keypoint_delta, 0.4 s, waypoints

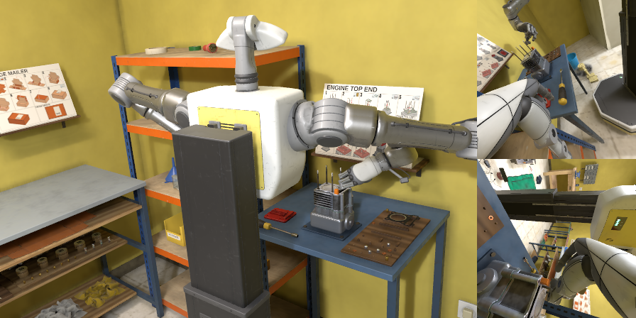R 323 616 1486, -51 58 64, -79 -3 -61, 7, tips 17 34 123, 18 68 124, 7 47 79, -11 44 71. L -112 701 1682, 0 100 0, -93 0 36, 74, tips 9 10 133, 16 -112 134, 6 -47 81, -11 -43 72. Base. Camera 817, -2 31 95, 100 8 0

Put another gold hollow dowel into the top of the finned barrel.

R506487494503501502496501496t500500500i500500500m500500500r500500500 L500500500496500501504500498t500500500i500500500m500500500r500500500 B500500500
